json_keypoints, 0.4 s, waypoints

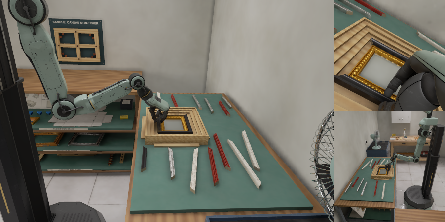R 573 164 64, -5 16 -99, 100 -2 -5, 4, tips 20 40 148, 22 71 150, 8 54 76, -14 52 68. Base. Camera 539 -973 614, 6 91 -40, 100 -5 4
{"arm": {"points": [578.6, 144.4, 181.8, 561.4, 164.3, 64.2, 585.0, 163.9, 63.0], "thumb": [20.0, 40.2, 148.5], "index": [21.6, 71.3, 150.1], "middle": [8.1, 54.4, 75.7], "ring": [-14.2, 52.0, 67.6]}, "base": [0.0, 0.0, 0.000]}

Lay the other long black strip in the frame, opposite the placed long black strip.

{"arm": {"points": [583.2, 143.9, 178.5, 568.0, 163.9, 60.8, 588.0, 163.6, 59.8], "thumb": [23.2, 57.4, 143.3], "index": [24.1, 54.7, 144.4], "middle": [8.1, 53.6, 76.1], "ring": [-14.2, 52.1, 67.6]}, "base": [0.1, 0.0, 0.000]}
